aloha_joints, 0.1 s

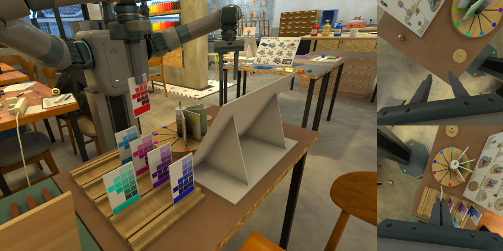R joints 117 41 -92 114 -64 97 -27, 501 -183 281, -1 -1 -100, 98 20 -1, 3. L joints 121 56 -110 119 -73 87 14, 503 304 190, 0 0 -100, -72 -70 0, 52. Torso joints 617. Base. Camera 1090 -546 431, -65 63 -43, 71 70 -6
[2.109, 0.980, -1.924, 2.084, -1.269, 1.522, 0.246, 0.41, 2.050, 0.711, -1.604, 1.982, -1.121, 1.686, -0.480, 0.02, 0.617, 0.000, 0.000, 0.000]

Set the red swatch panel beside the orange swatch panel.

[2.109, 0.981, -1.923, 2.085, -1.269, 1.521, 0.246, 0.41, 2.014, 0.549, -1.592, 1.861, -1.149, 1.662, -0.520, 0.00, 0.617, 0.000, 0.000, 0.000]
